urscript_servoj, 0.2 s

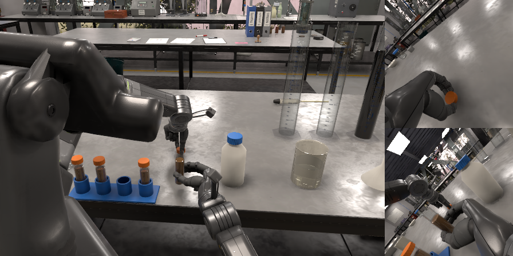R joints 53 -9 -67 76 -150 17 -81, 443 343 78, -25 96 -9, 97 25 0, 23, tips 15 27 124, 23 65 125, 6 64 125, -10 43 56, -22 42 51. L joints -52 135 25 74 86 -55 89, 579 523 24, 0 -1 -100, -48 -88 1, 24, tips 15 -28 124, 24 -67 125, 6 -67 125, -10 -40 58, -21 -40 52. Torso joints 254. Camera 8 -229 568, 57 69 -44, 77 -64 0
servoj([0.9333, -0.1620, -1.1718, 1.3273, -2.6247, 0.3011, -1.4073]) # right
rq_move(195) # right
set_thumb([0.015, 0.027, 0.124]) # right
set_index([0.023, 0.065, 0.125]) # right
set_middle([0.006, 0.064, 0.125]) # right
set_ring([-0.010, 0.043, 0.056]) # right
set_little([-0.022, 0.042, 0.051]) # right
servoj([-0.9087, 2.3574, 0.4346, 1.2831, 1.4968, -0.9587, 1.5611]) # left
rq_move(190) # left
set_thumb([0.015, -0.028, 0.124]) # left
set_index([0.024, -0.067, 0.125]) # left
set_middle([0.006, -0.067, 0.125]) # left
set_ring([-0.010, -0.040, 0.058]) # left
set_little([-0.021, -0.040, 0.052]) # left
set_torso([0.254])

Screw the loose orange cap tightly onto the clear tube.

servoj([0.9324, -0.1616, -1.1710, 1.3296, -2.6259, 0.3024, -1.4072]) # right
rq_move(235) # right
set_thumb([0.016, 0.044, 0.119]) # right
set_index([0.023, 0.057, 0.123]) # right
set_middle([0.006, 0.055, 0.121]) # right
servoj([-0.8378, 2.3774, 0.4352, 1.3189, 1.5514, -1.0869, 1.6699]) # left
rq_move(230) # left
set_thumb([0.016, -0.040, 0.121]) # left
set_index([0.023, -0.060, 0.123]) # left
set_middle([0.006, -0.063, 0.123]) # left
set_ring([-0.010, -0.041, 0.058]) # left
